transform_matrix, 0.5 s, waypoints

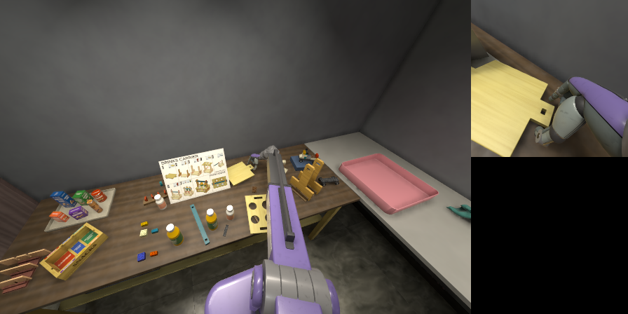R 801 -234 37, -8 33 -94, 97 24 0, 36, tips 15 10 122, 15 84 123, 6 37 87, -9 32 78, -18 32 70. Base. Camera 36 144 897, 70 -23 -67, -31 -95 0
matrix: -0.225 0.971 -0.081 0.801 0.913 0.239 0.331 -0.234 0.341 0.001 -0.940 0.037; gripper: 0.036; thumb: 0.015 0.010 0.122; index: 0.015 0.084 0.123; middle: 0.006 0.037 0.087; ring: -0.009 0.032 0.078; little: -0.018 0.032 0.070
base: 0.000 0.000 0.000

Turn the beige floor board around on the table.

matrix: -0.225 0.971 -0.082 0.801 0.913 0.239 0.331 -0.231 0.341 0.000 -0.940 0.028; gripper: 0.029; thumb: 0.015 0.015 0.122; index: 0.015 0.079 0.123; ring: -0.009 0.031 0.078; little: -0.018 0.032 0.071
